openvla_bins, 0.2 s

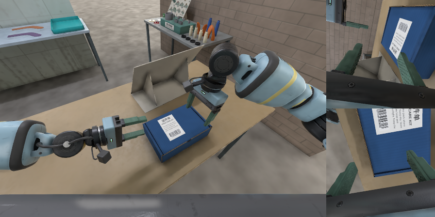R 130 19 470, -14 71 69, -53 -64 55, 90. L -76 64 443, 88 -16 45, -20 73 66, 65. Base. Head 0 49. Camera 1365, 0 -66 -75

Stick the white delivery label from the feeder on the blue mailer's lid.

135 124 127 128 128 128 209 122 124 126 128 128 129 198 128 128 128 128 128
